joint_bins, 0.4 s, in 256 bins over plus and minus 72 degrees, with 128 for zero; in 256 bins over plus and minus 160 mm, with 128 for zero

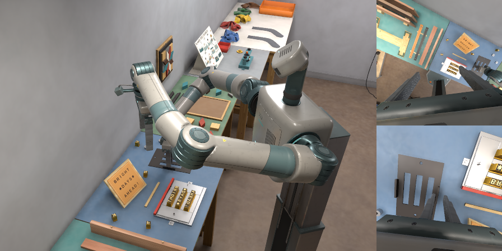R joints 16 75 -50 112 -118 67 63, 393 -489 57, 0 1 -100, 45 89 1, 26. L joints 107 1 -80 79 105 -103 81, 569 -103 544, 0 0 -100, 0 -100 0, 128. Torso joints 936. Base. Camera 729 989 1359, -23 -79 -57, -96 26 3

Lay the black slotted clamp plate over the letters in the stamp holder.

128 128 128 127 129 129 128 52 128 128 128 128 128 128 128 255 128 128 128 128
